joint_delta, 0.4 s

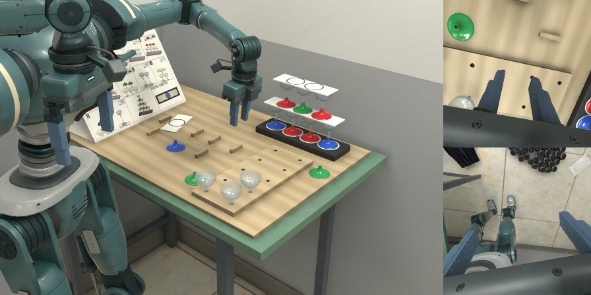R joints -10 126 36 122 -49 88 -134, 319 -267 415, 0 0 -100, 0 -100 0, 110. L joints 76 81 -87 118 -96 89 16, 338 381 168, -12 6 -99, 36 93 1, 34. Torso joints 503. Base. Camera 804 -887 807, -33 81 -48, 93 37 -1

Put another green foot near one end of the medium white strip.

L465449413614431451676500
